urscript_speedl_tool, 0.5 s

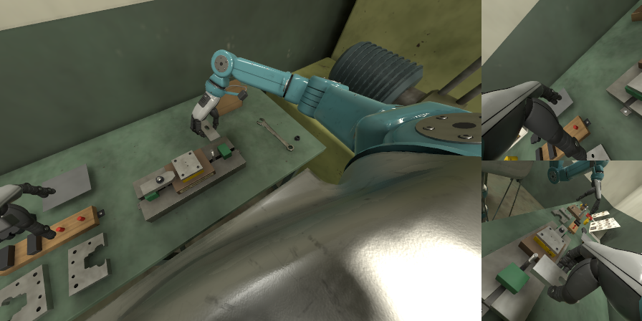R -119 453 400, 0 100 0, -81 0 -58, 34, tips 16 22 124, 24 72 125, 6 72 125. L -458 390 89, 0 100 0, 55 0 -83, 96, tips 15 12 123, 21 -106 124, 4 -106 125. Base. Head -34 59. Camera 1441, 0 86 51, 100 0 0

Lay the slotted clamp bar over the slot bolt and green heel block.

speedl(in_tool([0.046, 0.015, -0.001, 0.01, 0.00, -1.09]), a=5) # right
rq_move(204) # right
set_thumb([0.000, 0.000, 0.000]) # right
set_index([0.000, 0.000, 0.000]) # right
set_middle([0.000, 0.000, 0.000]) # right
speedl(in_tool([0.000, 0.000, 0.000, 0.00, 0.00, 0.00]), a=5) # left
rq_move(0) # left
set_thumb([0.000, 0.000, 0.000]) # left
set_index([0.000, 0.000, 0.000]) # left
set_middle([0.000, 0.000, 0.000]) # left
set_base([0.000, 0.000, 0.000])
set_head([0.00, 0.00])
